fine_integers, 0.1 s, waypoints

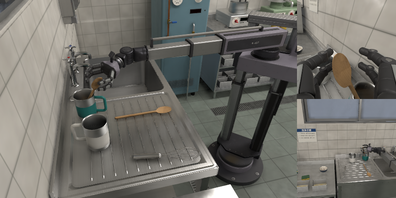R 919 -578 237, 99 0 -10, 3 -96 28, 54, tips 18 -35 147, 18 35 147, -18 34 146, -18 -35 147. Camera 1510 76 736, -69 -44 -57, -53 85 -1
91855,-57789,23654,21823,3079,19635,5388,1799,-3514,14699,1842,3474,14675,-1842,3414,14626,-1842,-3476,14684

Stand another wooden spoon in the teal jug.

89102,-57138,23654,21786,3075,19678,5435,1802,-3506,14706,1842,3471,14689,-1842,3403,14639,-1842,-3456,14694
